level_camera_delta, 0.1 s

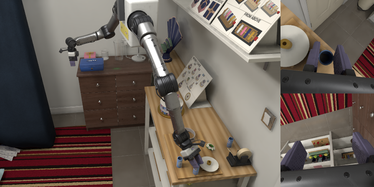R -562 857 1816, 0 100 0, -6 0 100, 94. L 318 1011 859, 51 65 -56, -74 0 -68, 30. Base. Camera 1098, 0 54 84, 100 0 0

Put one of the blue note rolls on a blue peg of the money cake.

R500500500 L500492502500500500492 B500500500
